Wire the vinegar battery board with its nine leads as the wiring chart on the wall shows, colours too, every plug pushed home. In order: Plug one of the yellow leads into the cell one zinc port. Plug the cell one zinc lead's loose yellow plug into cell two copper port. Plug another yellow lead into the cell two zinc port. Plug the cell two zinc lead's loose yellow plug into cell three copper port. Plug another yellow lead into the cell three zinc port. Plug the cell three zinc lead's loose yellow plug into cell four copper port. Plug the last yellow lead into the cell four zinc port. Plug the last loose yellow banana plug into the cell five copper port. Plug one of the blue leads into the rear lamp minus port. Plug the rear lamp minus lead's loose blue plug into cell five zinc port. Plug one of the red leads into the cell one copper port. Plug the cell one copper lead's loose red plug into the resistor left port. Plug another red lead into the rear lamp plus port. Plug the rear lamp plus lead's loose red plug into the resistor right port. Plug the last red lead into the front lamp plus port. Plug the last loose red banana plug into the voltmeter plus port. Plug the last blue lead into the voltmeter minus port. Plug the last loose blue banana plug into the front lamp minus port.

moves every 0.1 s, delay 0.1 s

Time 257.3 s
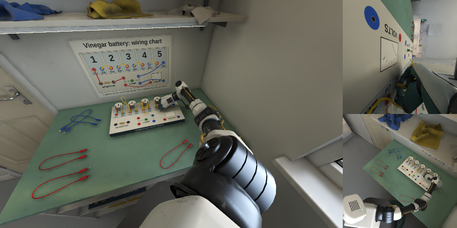C546 R482648415447567551430500428004t517533606i518561607m506544570r490540561l479539556e542597334 E450545

R507485492t501496500i500503501r500501505
R509481490r500500502l500500502
R509481489t499501499i500499500
R507484490r500500499l500500501
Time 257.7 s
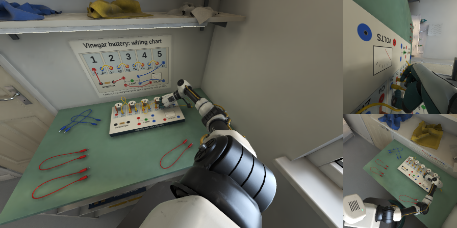C546 R485643412447567552430500428013t518527607i518566608m506544574r490540567l479539559e551596333 E450545

R504490494
hold
hold
hold
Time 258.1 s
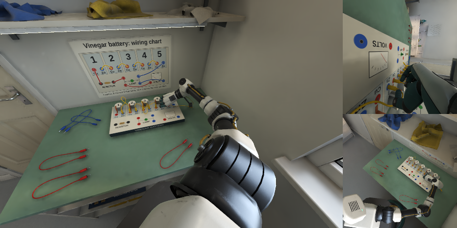C546 R487640411447567552430500428012t517528607i518566608m506544574r490540566l479539560e557592332 E450545

R500497498t500499500i500501500
R500494498
R500488498
R501482499499501499500
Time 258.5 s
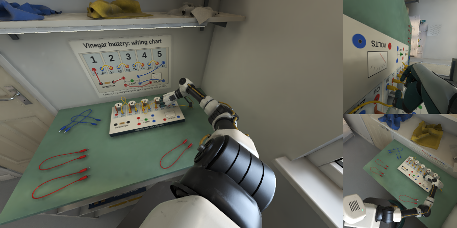C546 R486639411446567551430500428013t517527607i518567608m506544574r490540566l479539560e557592332 E450545

R505475500491506495500
R507471501483512490500
R509472503478517487500
R509477503476520486500
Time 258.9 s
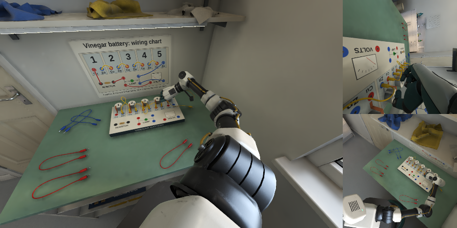C546 R489629411459580545422496437014t517527607i518567608m506544574r490540566l479539560e558588334 E450545

R510482503476523485500
R512485504477525485500
R513489504479527485500
R513492504480528485500
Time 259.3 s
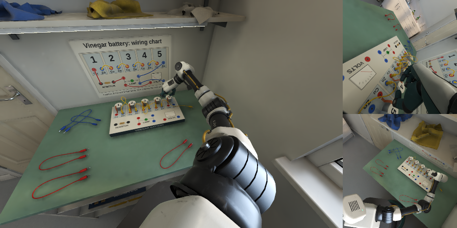C546 R496624413490597523405497468014t517527607i518567608m506544574r490540566l479539560e550587338 E450545

R513494503482530485500
R513495503484531486500
R513496503487532486500
R513497503488532487500
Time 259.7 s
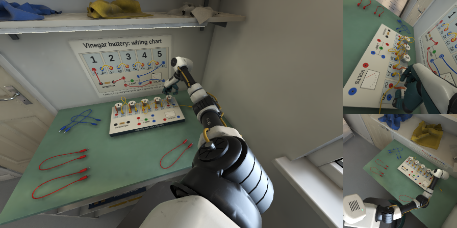C546 R502622414514599496402515510014t517527607i518567608m506544574r490540566l479539560e540587340 E450545

R513497503490534488500
R513498503492534488500
R515498503495535488500
R514498502496535489500
